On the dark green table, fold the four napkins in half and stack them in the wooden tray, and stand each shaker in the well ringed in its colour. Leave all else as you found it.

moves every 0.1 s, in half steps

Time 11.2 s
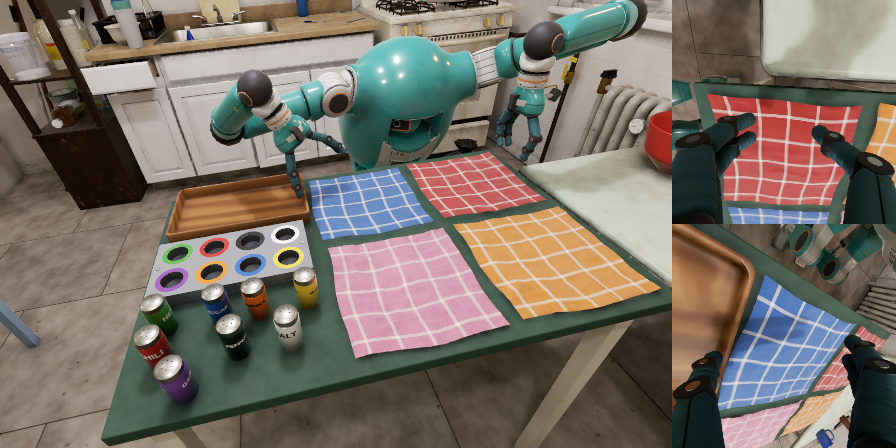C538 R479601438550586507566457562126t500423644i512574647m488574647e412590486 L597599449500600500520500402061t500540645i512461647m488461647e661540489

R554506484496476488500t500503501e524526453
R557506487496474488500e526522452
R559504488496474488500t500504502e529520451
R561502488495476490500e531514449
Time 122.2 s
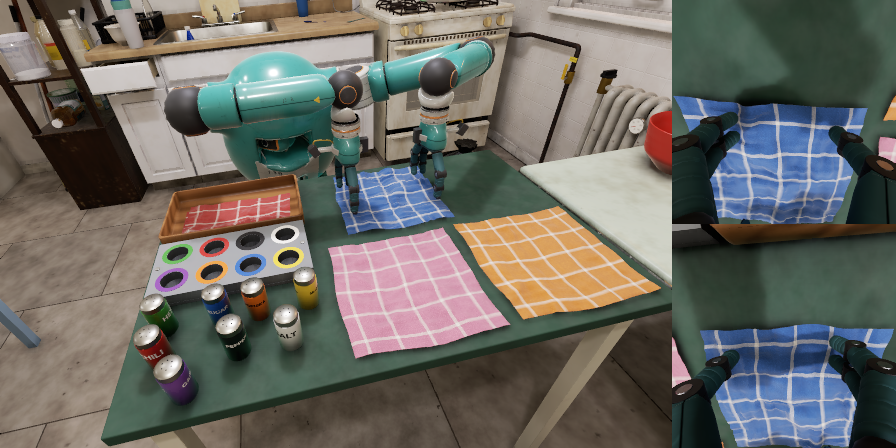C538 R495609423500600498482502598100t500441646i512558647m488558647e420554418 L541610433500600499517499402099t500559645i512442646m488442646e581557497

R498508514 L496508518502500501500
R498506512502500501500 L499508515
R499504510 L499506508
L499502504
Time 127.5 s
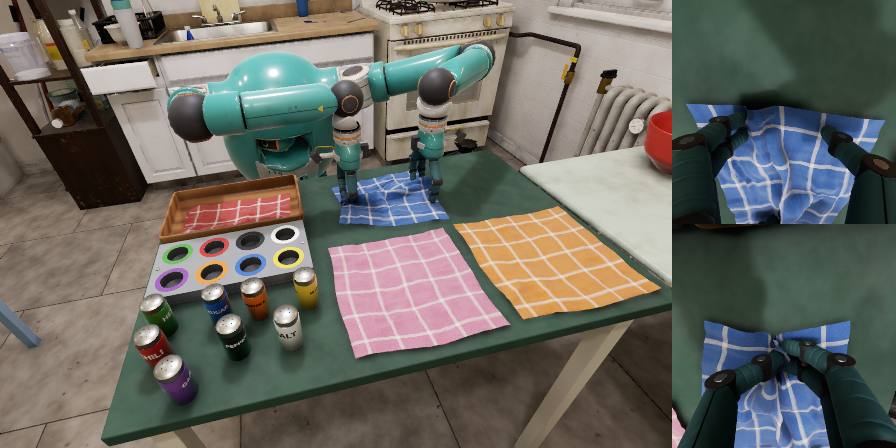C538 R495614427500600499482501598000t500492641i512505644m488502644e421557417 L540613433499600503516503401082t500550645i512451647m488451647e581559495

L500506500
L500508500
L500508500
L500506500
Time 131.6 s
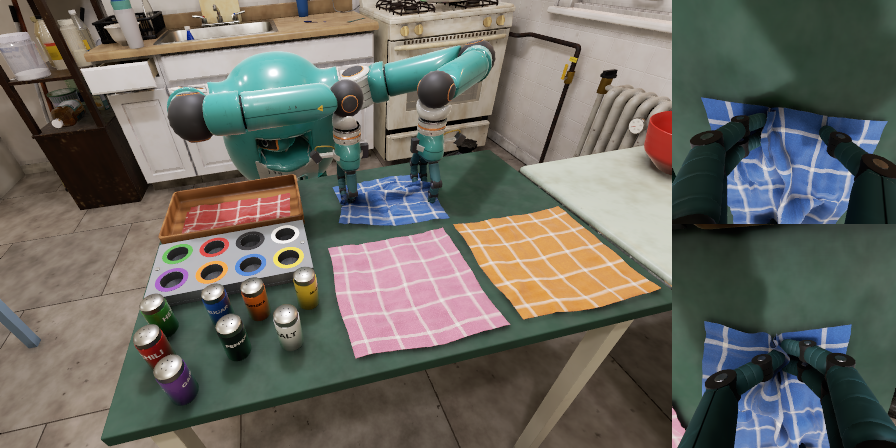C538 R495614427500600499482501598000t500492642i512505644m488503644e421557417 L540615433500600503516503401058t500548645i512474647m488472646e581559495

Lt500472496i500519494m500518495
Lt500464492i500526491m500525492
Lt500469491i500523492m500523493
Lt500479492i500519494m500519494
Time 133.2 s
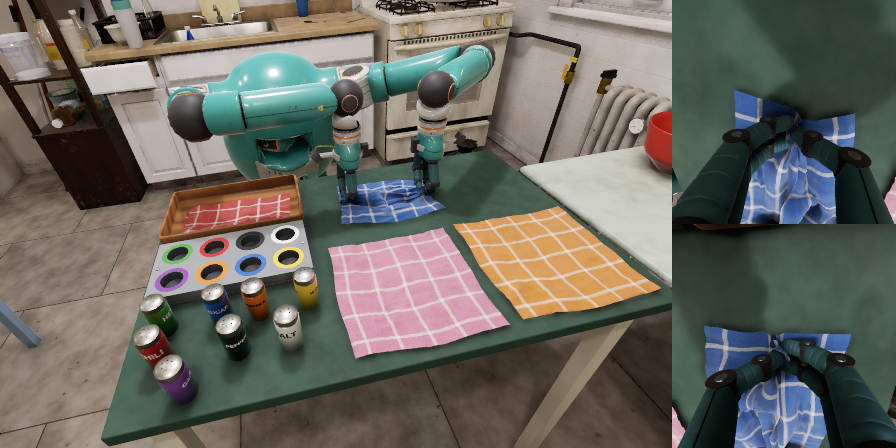C538 R495614427500600499482501598000t500493642i512505644m488503644e421557417 L540615433500600503516503401000t500515642i512503644m488502643e581559495

R500494500 L501494498t500477488
R500494500t500517490i500486493m500486492 L500492500t500480491i500514492m500513493
Rt500497500i500506501m500507501e499492502 Lt500499499i500491501m500491502
Rt500470505i500532504m500528504 Lt500523503i500466504m500465504
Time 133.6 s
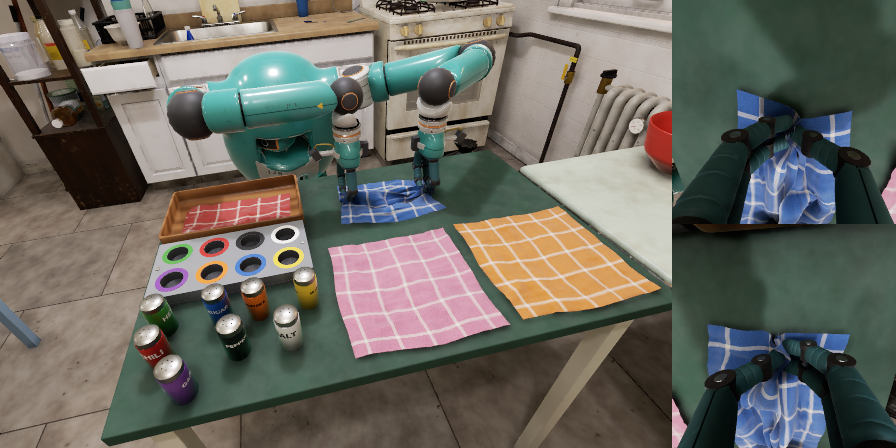C538 R495613427500600499482501598000t500492642i512506644m488503644e421556417 L540613433499600503516503401000t500515643i512501644m488501644e581558495

Rt500459504i500540503m500542503 Lt500534503i500452503m500452503
Rt500464502i500534501m500536501 Lt500532502i500459501m500460501
Rt500482499i500520499m500523499 Lt500517500m500477499
Ri500509499
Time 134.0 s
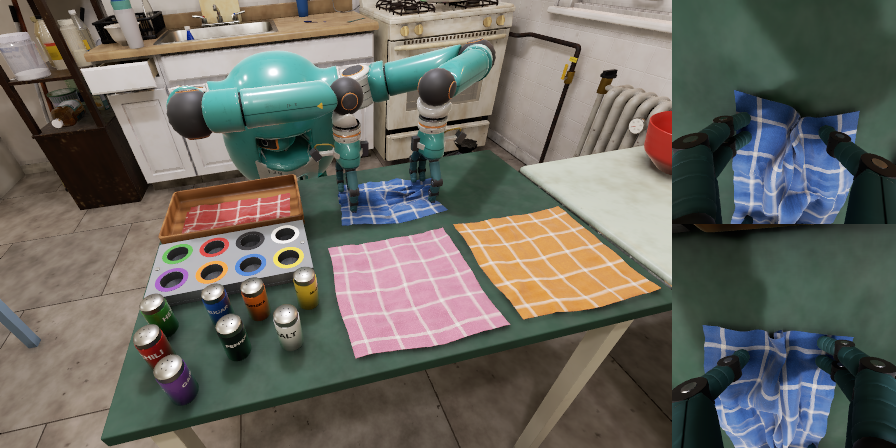C538 R495613427500600499482501598076t500452645i512546647m488545647e421556418 L540614433499600503516503401077t500548645i512454647m488454647e581558495

Rt500498500
hold
hold
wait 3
R501498498498500499500 L501498498496500499500
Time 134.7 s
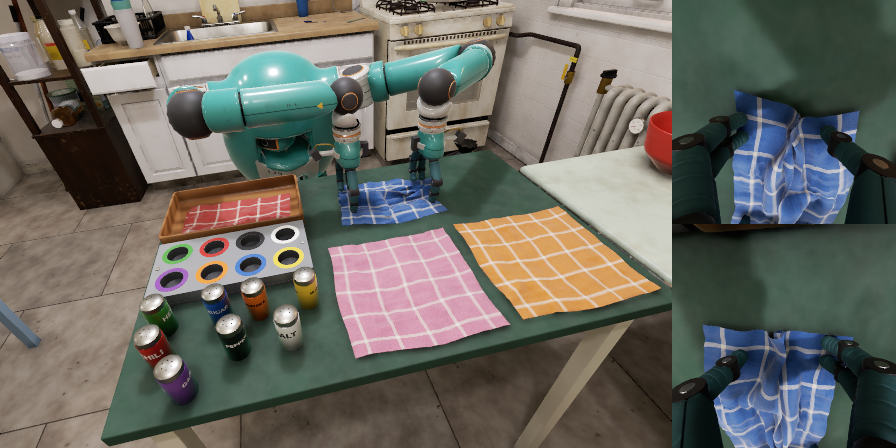C538 R495613427500600499482501598080t500451646i512548647m488548647e421556418 L540614433499600503516503401080t500549645i512452647m488452647e581558495

R501494498494500498500 L501494498494498498500
R501492496492500497500 L503492497492498499500
R501492496492500499500 L503492497490498499500
R503494499492500499500 L503492497488498498500
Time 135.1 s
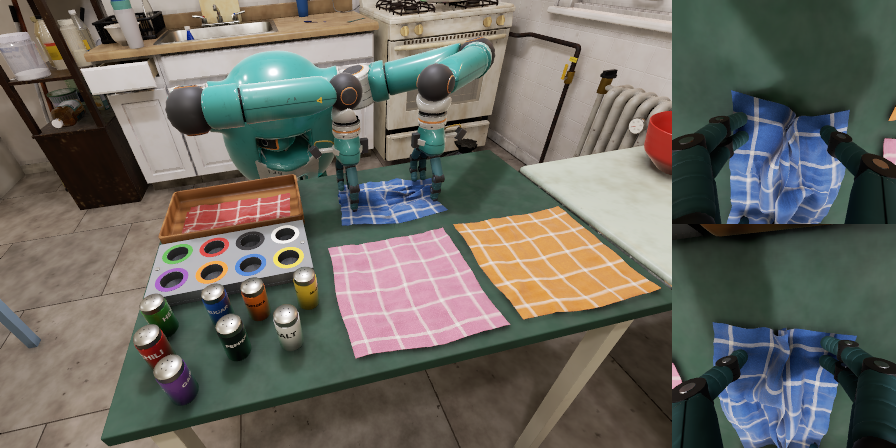C538 R495611426501600494483506598080t500451646i512548647m488548647e421554418 L541612432501600497517497402080t500549645i512452647m488452647e581558497

R503494499490500499500 L504492495488500498500
R503494499486500498500 L506492496486500498500
R504494501484500497500 L503494497484500497500
R504496501484500497500 L504498499482500496500
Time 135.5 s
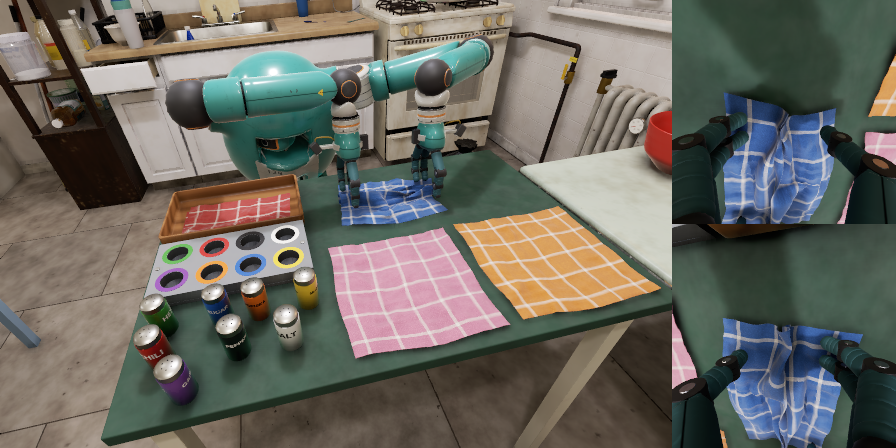C538 R496610426502599484483516597080t500451646i512548647m488548647e421551419 L542610431502599486517486403080t500549645i512452647m488452647e582557502

R504498501491500497500 L504500499486500498500
R502498501496500499500
hold
hold
R500504500 L500502500
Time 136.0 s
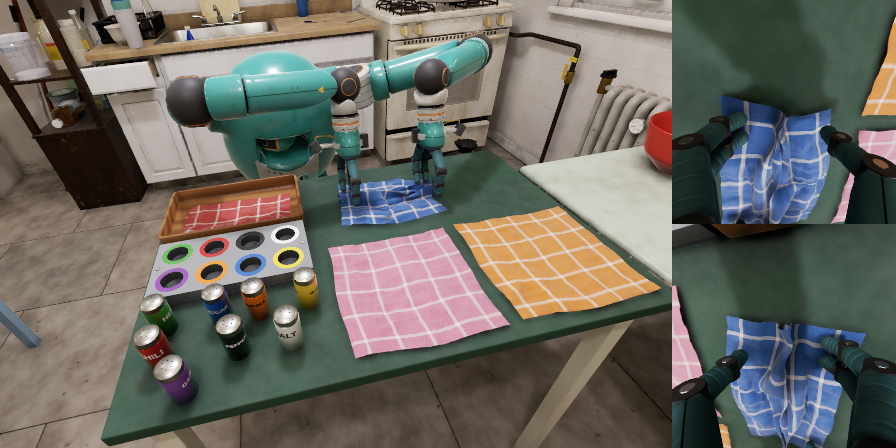C538 R497610426504598480483521596080t500451646i512548647m488548647e422550420 L542610431503598480517479404080t500549645i512452647m488452647e582557505

R500506500 L500504500
R500508500 L500508500
R500510500 L500510500
R500510500 L500510500
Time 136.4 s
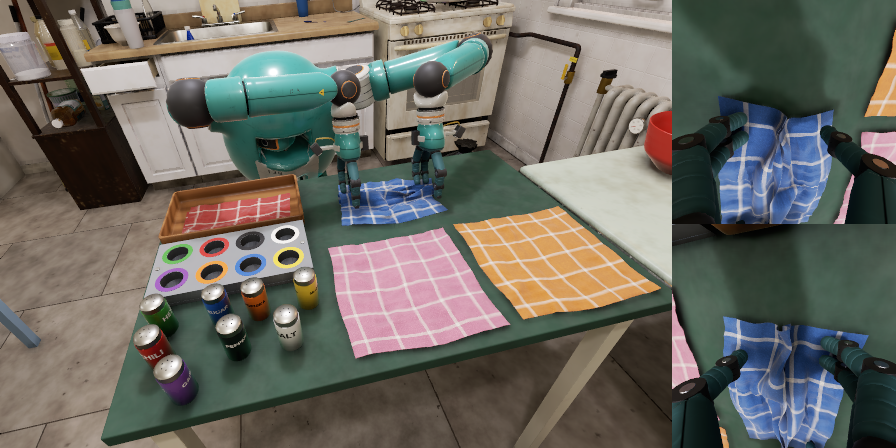C538 R497611426504598480483521596080t500451646i512548647m488548647e422551419 L542612431503598480517479404080t500549645i512452647m488452647e582557505

R500506500 L500506500
R500506500 L500504500
Rm500501500
R499506502 L499504502
R499506504 L498504506m500499500
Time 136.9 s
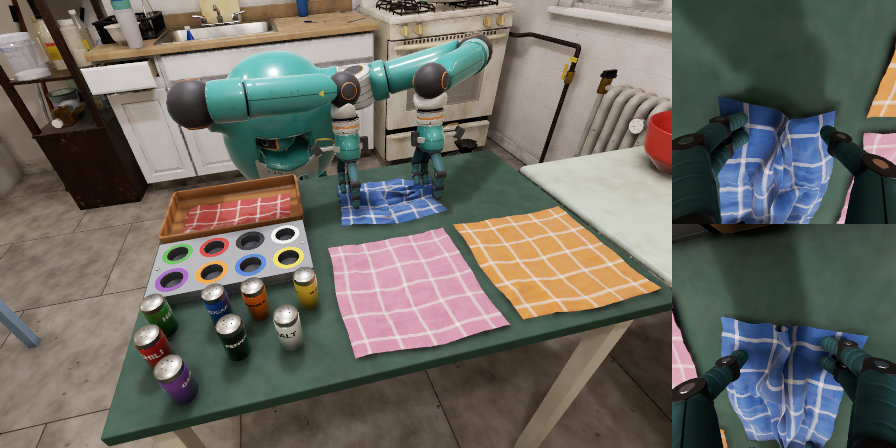C538 R497612426504598480483520596079t500451646i512547646m488546647e422552419 L542612431503598480517480404079t500549645i512453646m488453647e582557505

R498506506i500502500m500502500 L497504509i500499500
R498504506m500503500 L496504511
R497504508498498499500i500504500m500504500 L498504514500498500500i500497500m500496500
R497504509m500505500e499494502 L497502516i500496500
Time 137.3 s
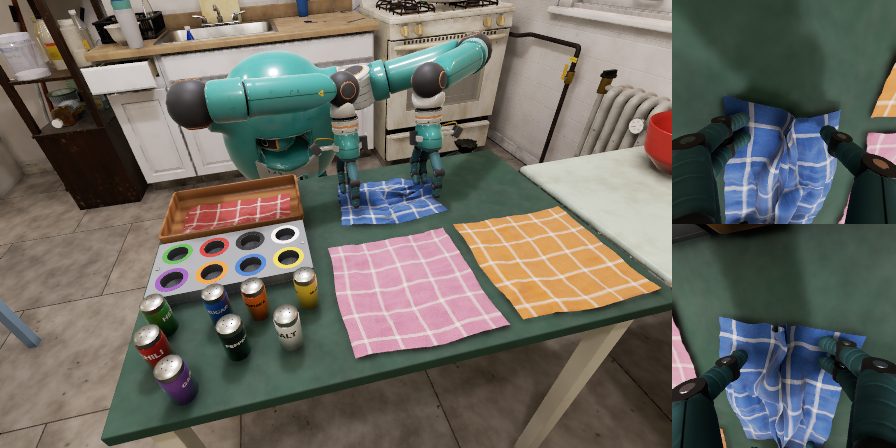C538 R496612427504598480482521596078t500451646i512545646m488545647e422551419 L541613433504598480517479404077t500549646i512455646m488455646e583557506

R496504511i500505500m500506500e501494503 L497502516i500495500m500495500
R496504511i500506500e501494503 L497502516m500494500
R496506513499498502500i500507500m500507500e502500501 L494504517i500495500
R498506514m500507500e504502501 L496504520m500494500
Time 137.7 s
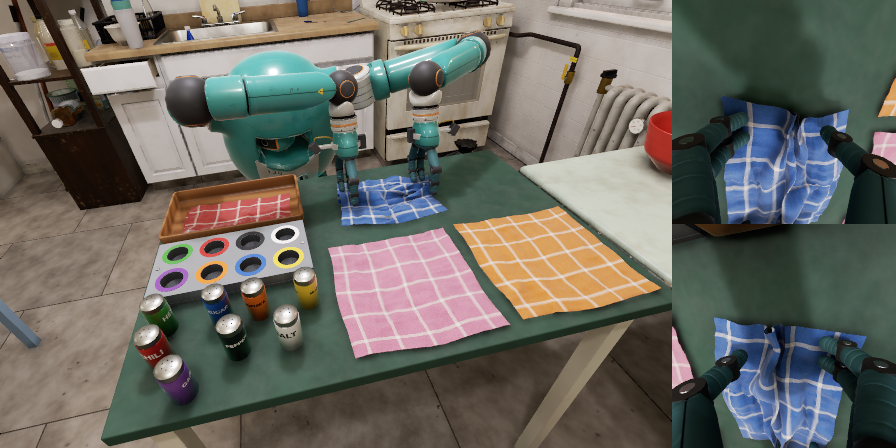C538 R496612429504598479482521596078t500450646i512546646m488546646e422550419 L541612436504598480518479404079t500549646i512453646m488454646e583556509

R498506514m500508500e504502501 L496504520
R497506516i500507501e501496503 L496504520i500495500
R497506516500498500500i500508501m500509500e502500501 L495504522i500494500m500493500
R495506515 L494504523
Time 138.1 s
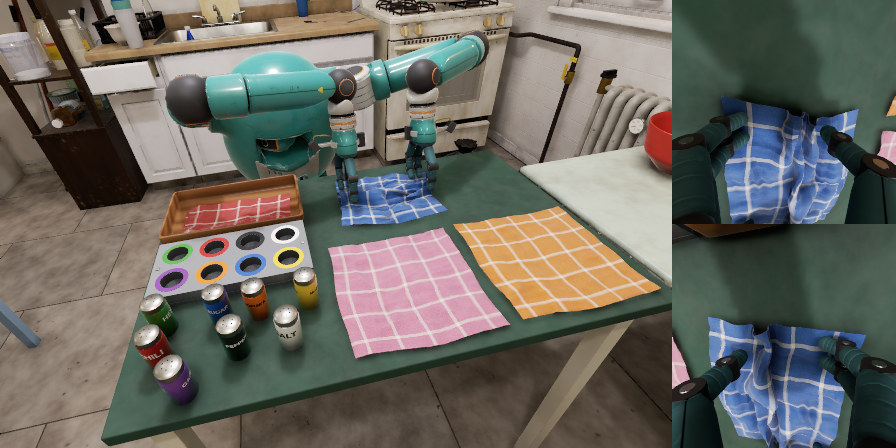C538 R495612431504598479481521596079t500450646i512545647m488547647e422550420 L540612440504598480518479404079t500549646i512453646m488453647e583556512

R495506515i500509500 L495504522500498500500m500493500
R497506516i500509500 L496504520m500493500
R497506516499498502500i500510499 L496504520
R497506516 L496504520m500493500
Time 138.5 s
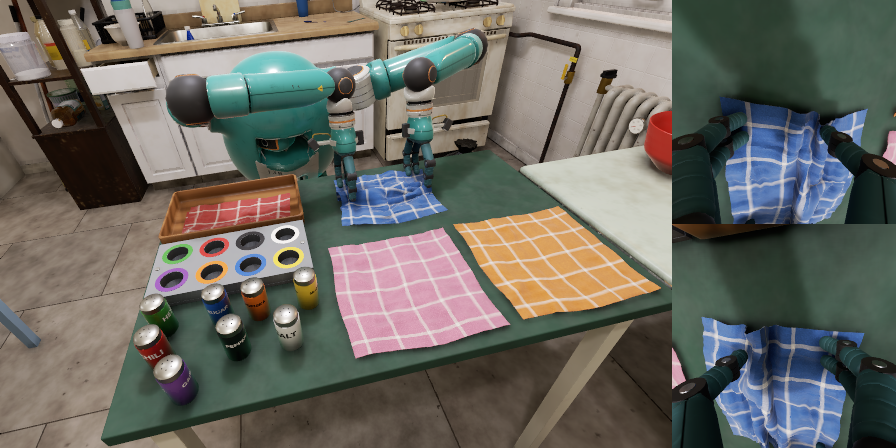C538 R495612434504598480481521596080t500451646i512547647m488549647e422550420 L539612444504598480518479404080t500549646i512452646m488453647e582556515

R496506513i500510499 L496504520
R496506513500498500500 L496504518m500492500
R496506511 L494504517i500495501
R496506511 L494504517
